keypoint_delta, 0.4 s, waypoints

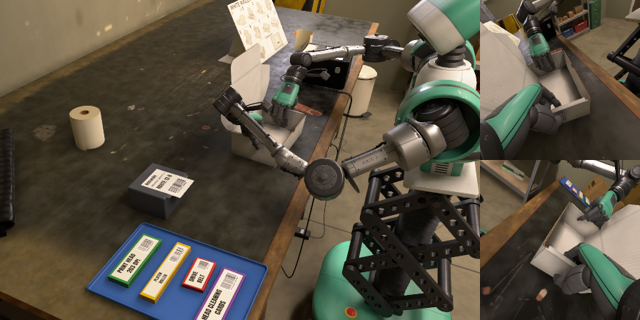R 202 720 1238, -1 100 -1, -47 -1 -88, 4, tips 15 40 123, 21 58 124, 4 59 123, -12 60 121, -27 61 109. L 95 686 1029, 25 96 -10, -37 -1 -93, 0, tips 14 -41 122, 16 -59 125, 6 -45 62, -11 -42 51, -22 -42 51. Base. Camera 748, 3 59 81, 100 -5 0

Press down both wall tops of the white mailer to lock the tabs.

R498511502500500496504501504t503523489i499485495m501494499r500499499l501499499 L496515511505495481505497481t504475488i506528486m500500500r500498505l500501500
